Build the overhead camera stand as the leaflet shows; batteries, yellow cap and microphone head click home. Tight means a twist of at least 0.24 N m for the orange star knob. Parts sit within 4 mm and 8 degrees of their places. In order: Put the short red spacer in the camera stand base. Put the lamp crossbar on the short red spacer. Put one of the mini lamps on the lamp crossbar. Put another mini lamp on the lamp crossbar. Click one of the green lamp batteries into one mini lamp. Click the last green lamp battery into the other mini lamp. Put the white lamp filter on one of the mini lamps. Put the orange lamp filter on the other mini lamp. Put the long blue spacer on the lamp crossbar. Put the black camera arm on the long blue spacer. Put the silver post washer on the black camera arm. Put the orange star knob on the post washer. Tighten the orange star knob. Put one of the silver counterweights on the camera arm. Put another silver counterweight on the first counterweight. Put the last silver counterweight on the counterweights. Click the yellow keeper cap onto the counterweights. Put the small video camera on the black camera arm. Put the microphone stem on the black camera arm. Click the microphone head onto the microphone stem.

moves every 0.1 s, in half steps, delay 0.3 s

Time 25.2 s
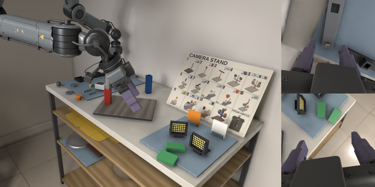C523 R502577407553585504508500400094e386520424 L461614635500600500453500412052e410520576

L500534500
L500526498
L500518500
L500508502
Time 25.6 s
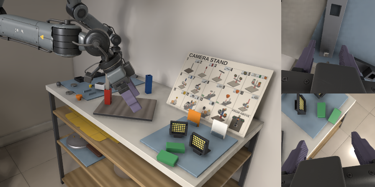C523 R502577407553585504508500400094e386520424 L461623634500600500453500412052e414519579

hold
hold
L498502498500500500460
L500500498500500500460
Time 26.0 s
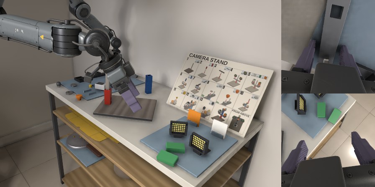C523 R502577407553585504508500400094e386520424 L461627634500600500453500412052e417518581

L500500500500500500460
hold
hold
L500500500500500500460
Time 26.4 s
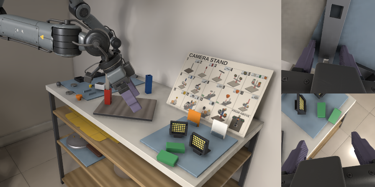C523 R502577407553585504508500400094e386520424 L461627634500600500453500412052e417518581

L500500500500500500468
hold
hold
hold
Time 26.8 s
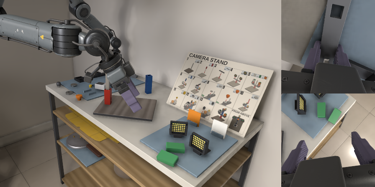C523 R502577407553585504508500400094e386520424 L461628634500600500453500412032e417518581

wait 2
R500496500 L500496500
R500482500e500482500 L500482500e501484494
R500466500e500464500 L500464500e502466496
R502454500e500456500 L502452500e498456498
R500452502e500458500 L500450502e494460499
R500456500e500460500 L500456500e498460498
R500470500e500460500 L500468500e506458503
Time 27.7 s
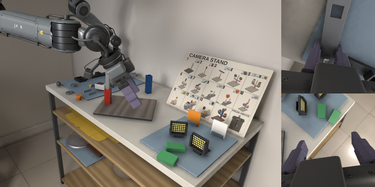C523 R502574407553585504508500400094e386516424 L461625634500600500453500412032e417515580

R500486500e500474500 L502484500e508472503
hold
hold
hold
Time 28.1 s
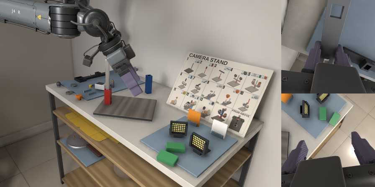C523 R502564407553585504508500400094e386507424 L461614634500600500453500412032e416505580

hold
L496492486500504500500
L492486469500508500500
L486482443498516498500
